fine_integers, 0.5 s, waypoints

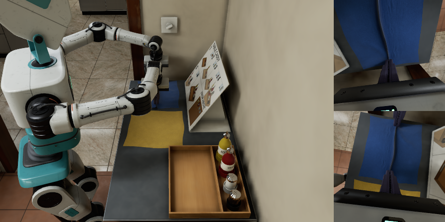R 530 99 27, 11 32 -94, 94 -34 0, 2. L 602 293 24, 7 20 -98, -94 34 0, 2. Base. Camera 186 -1023 885, 27 74 -62, 94 -34 -1
53017,9889,2666,-23832,-16787,-4076,205,60168,29345,2365,-17017,24263,1769,189,0,0,0

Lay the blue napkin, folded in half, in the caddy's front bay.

53007,9901,3034,-23831,-16785,-4077,465,60168,29350,2358,-17008,24283,1766,0,0,-5,0
